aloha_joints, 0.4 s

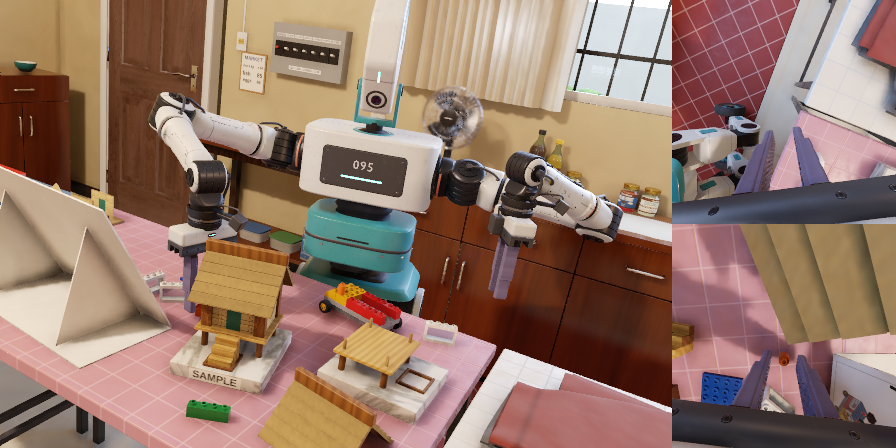R joints 111 39 -117 90 -73 77 -17, 508 -223 829, 0 0 -100, 89 -46 0, 36. L joints 55 81 -30 131 103 -113 -25, 300 348 908, 0 0 -100, 97 26 0, 27. Torso joints 241. Base. Camera 1474 228 1371, -93 -19 -31, -24 96 13
[0.963, 1.409, -0.517, 2.288, 1.804, -1.971, -0.432, 0.21, 1.934, 0.674, -2.034, 1.570, -1.279, 1.352, -0.295, 0.28, 0.241, 0.000, 0.000, 0.000]

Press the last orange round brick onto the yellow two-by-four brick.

[0.963, 1.409, -0.517, 2.288, 1.804, -1.971, -0.432, 0.21, 1.915, 0.674, -2.039, 1.572, -1.293, 1.332, -0.292, 0.28, 0.241, 0.000, 0.000, 0.000]
